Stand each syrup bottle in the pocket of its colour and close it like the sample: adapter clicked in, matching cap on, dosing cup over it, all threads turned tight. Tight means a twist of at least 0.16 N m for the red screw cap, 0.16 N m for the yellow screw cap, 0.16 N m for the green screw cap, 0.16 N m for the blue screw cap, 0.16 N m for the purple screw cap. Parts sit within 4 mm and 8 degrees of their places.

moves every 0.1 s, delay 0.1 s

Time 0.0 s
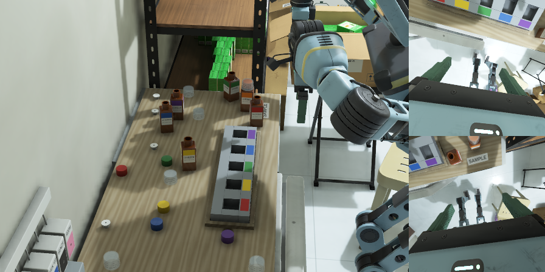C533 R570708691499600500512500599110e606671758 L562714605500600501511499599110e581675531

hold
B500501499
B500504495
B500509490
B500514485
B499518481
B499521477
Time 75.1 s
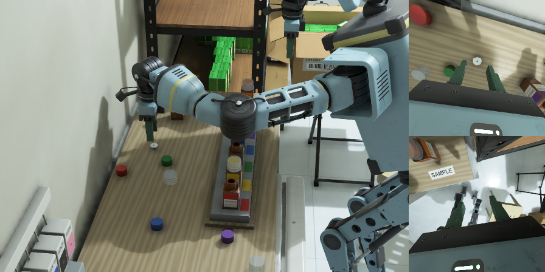C533 R570734728500600500512500599056e622680786 L458760645500600500512500599046e520717600

L503520500
L501518499500500501493
L500513500
L500506500
L500502500
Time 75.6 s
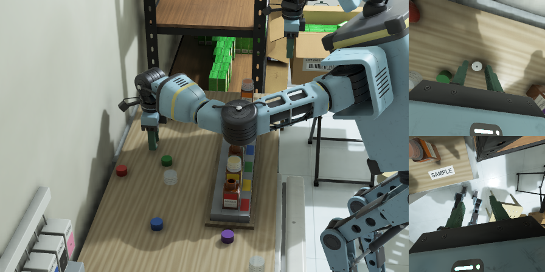C533 R570734728500600500512500599056e622680786 L459769645499600500512500599039e521721599

hold
L500500500500500500474
hold
hold
hold
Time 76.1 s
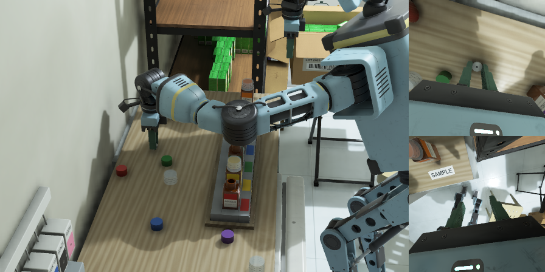C533 R570734728500600500512500599056e622680786 L459769645499600500512500599021e521721599

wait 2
L501488499
L505474497e499487495
L517463491
L530459483
L540462477
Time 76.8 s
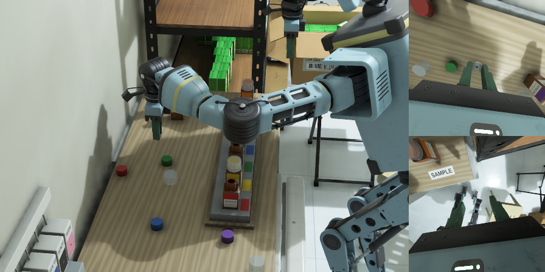C533 R570734728500600500512500599056e622680786 L466754641499600500512500599021e524715591

L546468474
L549473472
L551477471500500498500
L553481470
L553483470
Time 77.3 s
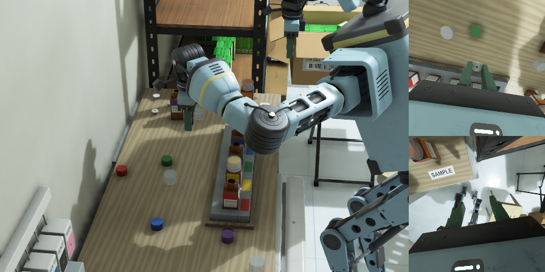C533 R570734728500600500512500599056e622680786 L490741626499600500512500599021e536710572

L553485470
L551488471e548486469
L542492477e541492477
L530496484e530496485
L515498491
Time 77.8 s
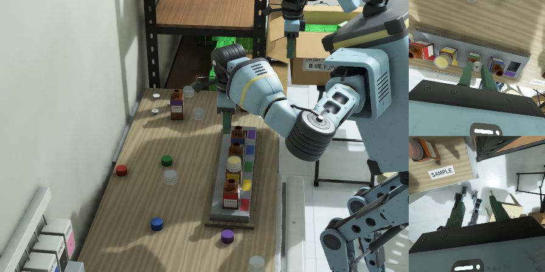C533 R571734728500600500512500599056e622680786 L515734611499600500512500599021e560702554

L504500497
hold
hold
L505508500
L509515499
